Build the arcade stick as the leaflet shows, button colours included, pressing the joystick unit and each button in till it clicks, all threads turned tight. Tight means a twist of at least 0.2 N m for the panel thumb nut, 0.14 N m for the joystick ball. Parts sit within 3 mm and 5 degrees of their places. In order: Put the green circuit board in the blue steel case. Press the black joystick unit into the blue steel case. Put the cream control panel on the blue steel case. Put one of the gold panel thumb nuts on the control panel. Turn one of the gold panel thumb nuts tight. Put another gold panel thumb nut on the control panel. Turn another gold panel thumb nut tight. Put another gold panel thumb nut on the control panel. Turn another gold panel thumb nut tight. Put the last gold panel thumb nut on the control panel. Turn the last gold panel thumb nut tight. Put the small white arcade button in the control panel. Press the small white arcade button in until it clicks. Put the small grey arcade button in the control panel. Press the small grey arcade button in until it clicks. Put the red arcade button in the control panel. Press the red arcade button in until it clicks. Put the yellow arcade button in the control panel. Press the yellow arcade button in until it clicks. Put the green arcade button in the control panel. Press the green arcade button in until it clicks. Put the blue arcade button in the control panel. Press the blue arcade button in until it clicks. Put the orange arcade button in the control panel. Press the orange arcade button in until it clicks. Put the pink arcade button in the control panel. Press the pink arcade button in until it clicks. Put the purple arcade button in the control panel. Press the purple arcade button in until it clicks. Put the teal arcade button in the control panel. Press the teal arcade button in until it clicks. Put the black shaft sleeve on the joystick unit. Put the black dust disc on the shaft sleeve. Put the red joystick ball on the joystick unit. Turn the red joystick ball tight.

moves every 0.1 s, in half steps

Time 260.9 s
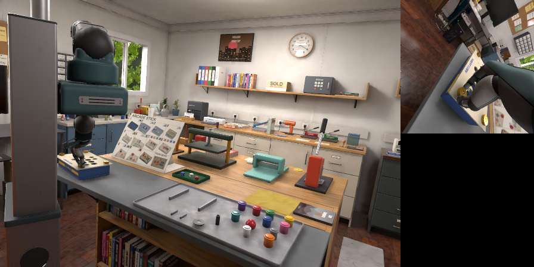C509 R376592536516596522426497568010t515529623i516564624m507543572e383455523

Rt500493501i499507501
hold
Rt500499500i500501500
R501498498t500501500i500499500
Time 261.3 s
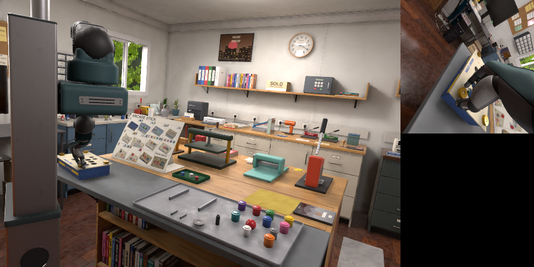C509 R375593536516596522426497568019t515523624i515571625m507543574e383455523

R498498499t500506500i500495500
hold
R500498500499502502500t500505500i500495500
Rt500499500i500495500
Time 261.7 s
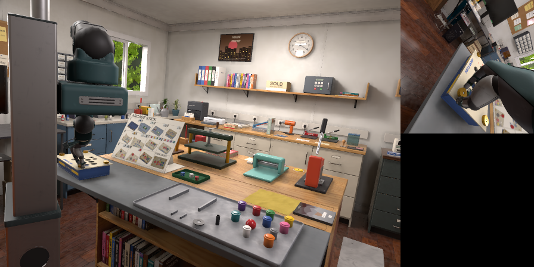C509 R375592536516596521427497568012t515527625i515565625m507543574e382455523

R500500500498502501500t500499500i501495500
Ri501495500
R502500501498502501500t501515496i502487496m500500499
R502500501494510505500t503527491i504476490m500500497
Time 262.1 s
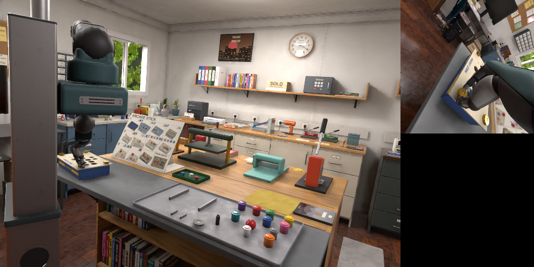C509 R375592536515597519429497570010t516528624i516562626m507543574e383454523

R502500501491518510500t503529489i505474488
R502498501490520512500t502525492i504477490m500500497
R502498501490520512500t502523492i504478491m500500497
R502498501490520512500t502518495i503483494m500500497
